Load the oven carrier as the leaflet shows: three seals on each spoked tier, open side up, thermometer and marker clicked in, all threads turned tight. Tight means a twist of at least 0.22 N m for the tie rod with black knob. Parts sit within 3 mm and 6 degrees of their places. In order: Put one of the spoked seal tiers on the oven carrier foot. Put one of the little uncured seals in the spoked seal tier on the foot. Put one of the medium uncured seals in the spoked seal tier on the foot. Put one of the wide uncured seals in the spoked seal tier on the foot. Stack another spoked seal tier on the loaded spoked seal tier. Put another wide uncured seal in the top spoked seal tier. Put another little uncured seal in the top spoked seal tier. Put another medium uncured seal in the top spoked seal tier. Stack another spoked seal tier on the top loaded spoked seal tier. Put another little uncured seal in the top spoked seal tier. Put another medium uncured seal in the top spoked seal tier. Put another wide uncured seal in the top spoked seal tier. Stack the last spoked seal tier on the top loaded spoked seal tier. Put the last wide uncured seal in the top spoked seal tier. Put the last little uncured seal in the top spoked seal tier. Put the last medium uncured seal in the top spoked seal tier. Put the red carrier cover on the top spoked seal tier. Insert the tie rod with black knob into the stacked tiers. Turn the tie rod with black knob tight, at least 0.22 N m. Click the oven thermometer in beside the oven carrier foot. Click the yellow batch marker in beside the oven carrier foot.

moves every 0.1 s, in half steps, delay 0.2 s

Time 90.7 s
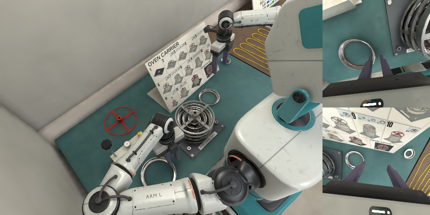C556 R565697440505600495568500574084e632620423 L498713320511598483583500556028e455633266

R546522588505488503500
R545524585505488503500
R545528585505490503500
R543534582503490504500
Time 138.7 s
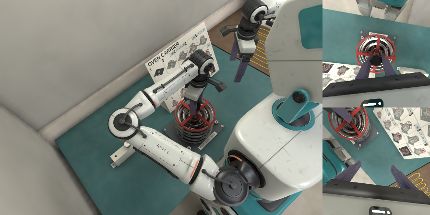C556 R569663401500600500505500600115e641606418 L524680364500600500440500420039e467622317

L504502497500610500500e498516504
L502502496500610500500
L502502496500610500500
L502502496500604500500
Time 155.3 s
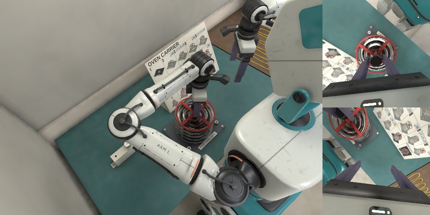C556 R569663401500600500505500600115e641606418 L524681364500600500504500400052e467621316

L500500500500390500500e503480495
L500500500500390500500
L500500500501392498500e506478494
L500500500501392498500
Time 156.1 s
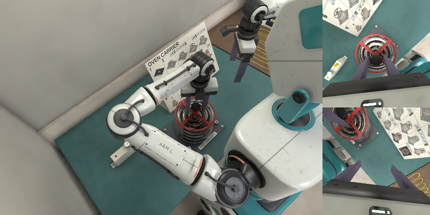C556 R569663401500600500505500600115e641606418 L524681364500600500599500513052e468612314

L498500499500392500500
L499498502500392500500
L500500500501390498500
L500500500500390500500e510470490
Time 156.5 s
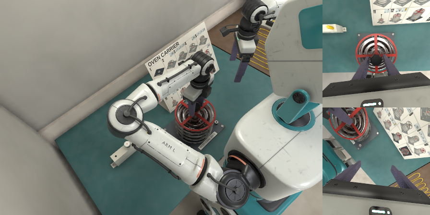C556 R569663401500600500505500600115e641606418 L524681364500600500558500582052e470606312

L501500498500398500500
L502500501500436500500
L500500500
hold
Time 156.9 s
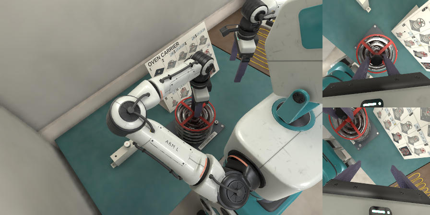C556 R569663401500600500505500600115e641606418 L524681364500600500481500598052e473600311

hold
L500500500500502500460
L500500500500506500460
L500500500500514500460
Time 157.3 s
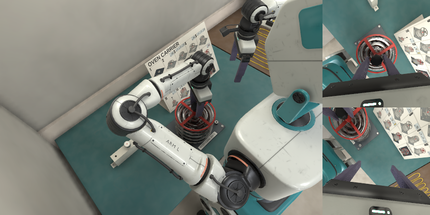C556 R569663401500600500505500600115e641606418 L524681364500600500472500596052e473600311

L500500500500528500460
L501500498500560500490
L501500498500592500490e491520504
L501500498500606500490
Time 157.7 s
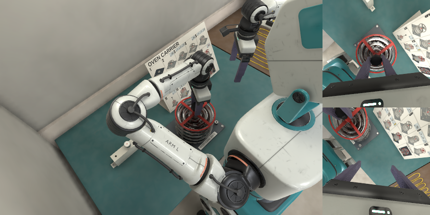C556 R569663401500600500505500600115e641606418 L524680364500600500483500599040e472601311

L501500498500608500500
L501500498500608500500
L503500499500608500500e492522507
L503500499500608500500
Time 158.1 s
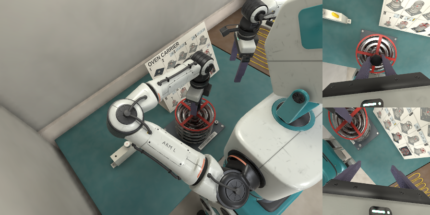C556 R569663401500600500505500600115e641606417 L524681364500600500554500584040e470606312

L503500499500608500500
L503500499500608500500e494522506
L503500499500610500500
L503500499500610500500
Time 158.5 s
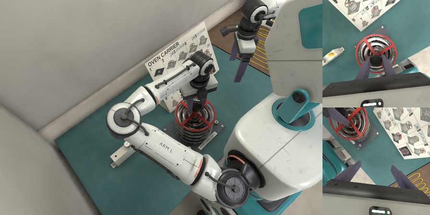C556 R569663401500600500505500600115e641606418 L524681364500600500598500519040e468612314

L503500499500608500500e500518509
L503500499500608500500
L504500500500608500500
L504500500500608500500e499516506
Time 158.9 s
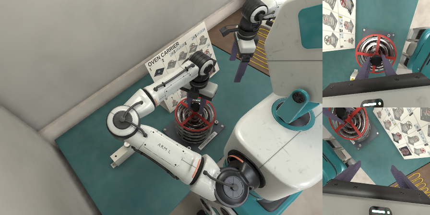C556 R569663401500600500505500600115e641606418 L524681364500600500581500441040e467616315

L504500500500608500500
L504500500500608500500
L504500500500608500500
L505500498500606500500e501514507
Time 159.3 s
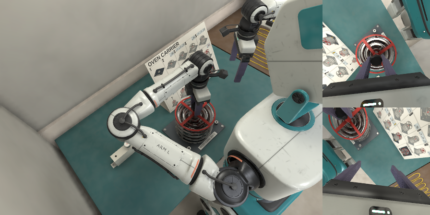C556 R569663401500600500505500600115e641606418 L524681364500600500513500401040e467621316

L504500497500602500500
L504500497500590500500
L504500497500576500500
L504500497500562500500e501504503
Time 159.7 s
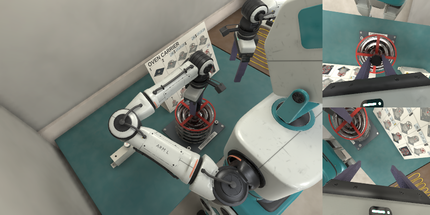C556 R569663401500600500505500600115e641606418 L524681364500600500439500421040e466625317

L504500497500548500500
L504500497500530500500
hold
hold
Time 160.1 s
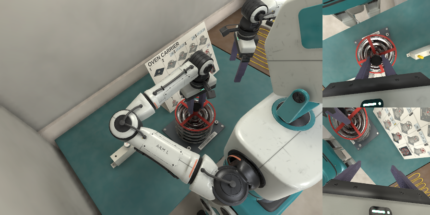C556 R569663401500600500505500600115e641606418 L524681364500600500410500456040e466626318

L503500499500502500514
hold
hold
hold
hold
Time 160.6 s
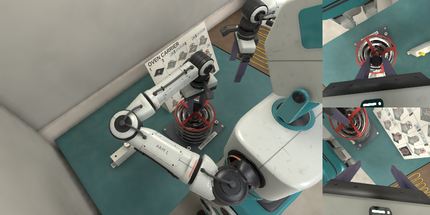C556 R569663401500600500505500600115e641606418 L524681364500600500408500460040e466627318

hold
L499496502
L497474501
L494448499500498500500e502468492
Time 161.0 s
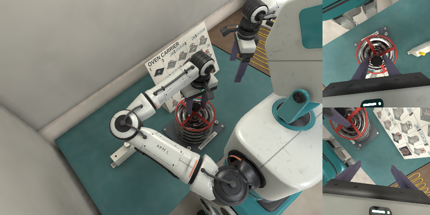C556 R569663401500600500505500600115e641606418 L524681364500600500408500461054e466627318

L473434490500488500500e495446468
L449434482500478500500e483450446
L425456474500470500500e472480433
L409482470500466500500e468492420
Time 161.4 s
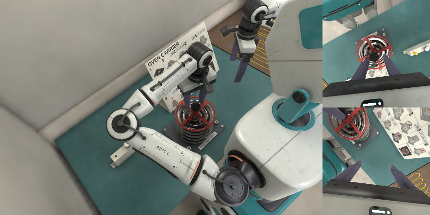C556 R569663401500600500505500600115e641606418 L520669363500600500411500455054e466620315

L405498470500462500500e472492413
L409504470500462500500e477502420
L413510472500462500500e482512432
L413516472499462502500
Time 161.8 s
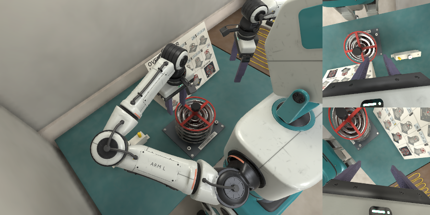C556 R569663401500600500505500600115e641606418 L501666356500600501426501433054e460616298

L415522473499464502500
L419528473499464502500
L421532474499462502500
L421536474500462500500
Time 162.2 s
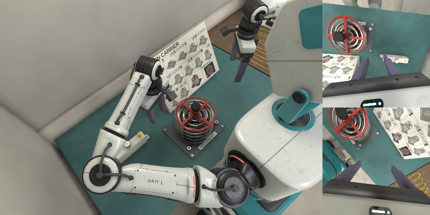C556 R569663401500600500505500600115e641606418 L483669350500600501447501415054e456620283

L421542474500462500500
L423546475499462502500
L423552475499464502500e501520464
L423556475499464502500e502518467
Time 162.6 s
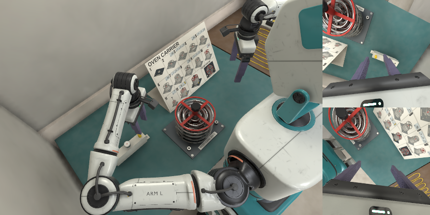C556 R569663401500600500505500600115e641606418 L465678344501600501474501404054e455627272

L430558479500466500500e502520471
L446560483502472501500e501520480
L467554489501484503500e501516485
L485542494e500514496
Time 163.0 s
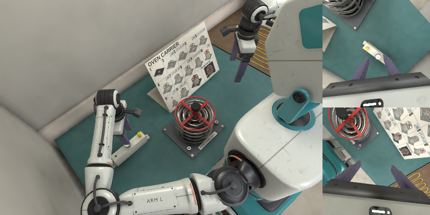C556 R569663401500600500505500600115e641606418 L450690339501600500500500400054e455631265

L496524500
hold
hold
hold
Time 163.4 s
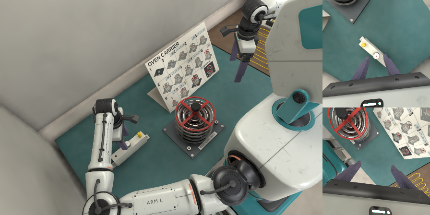C556 R569663401500600500505500600115e641606418 L446698338500600500504500400054e456634264

L500500500
L500502500
L501514498
L501528498498500499500
L500536500
L500534500
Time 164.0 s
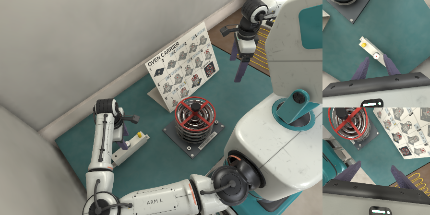C556 R569663401500600500505500600115e641606418 L447699338500600500504500400054e456635263

L502528501
L500520500
L500512500
hold
